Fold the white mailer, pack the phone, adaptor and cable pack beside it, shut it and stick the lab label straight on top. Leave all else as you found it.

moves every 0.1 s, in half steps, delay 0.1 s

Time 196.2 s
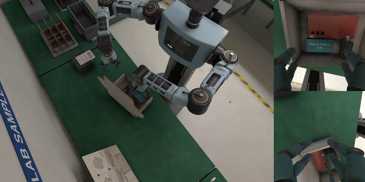C566 R466734392503600499584498554033t519476631i519524631m481524631r481476631e459691468 L509749359499600500422500563101t519558631i519441631m481441631r481559631e571678316

R518506481 L536474459502414500500
L536476459500410500500
L536478459500410498500
L535478457500410498500
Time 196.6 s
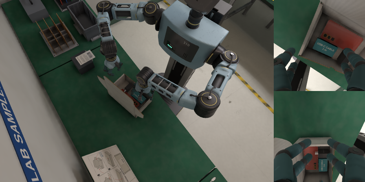C566 R469736388500600500567500574033t519476631i519524631m481524631r481476631e458693462 L514744352499600500402499521101t519558631i519441631m481441631r481559631e578675312

R502498500500500500500 L535478457500410500500e545480482
L535476457500410500500e545478483
R502498500 L535476457500410500500e546480485
L538476459502410498500e548486485
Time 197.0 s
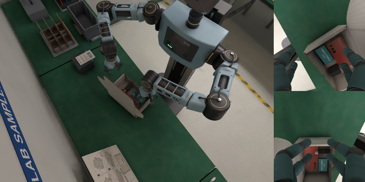C566 R469736388500600500567500574033t519476631i519524631m481524631r481476631e457693462 L519740345499600500405499469101t519558631i519441631m481441631r481559631e586672309

L534478459500414498500e542486488
L524484472500438498500
hold
hold
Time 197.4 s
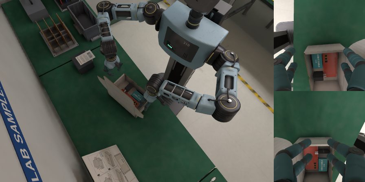C566 R469736388500600500567500574033t519476631i519524631m481524631r481476631e457693462 L524737338500600500430500429101t519558631i519441631m481441631r481559631e593669307

hold
hold
hold
B497497500
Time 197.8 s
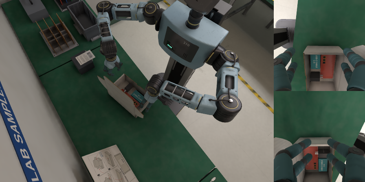C566 R469736388500600500567500574033t519476631i519524631m481524631r481476631e457693462 L525736338501600500434500425101t519558631i519441631m481441631r481559631e593669306

B488490500
L503498503 B476480500
B466472499
B461467499
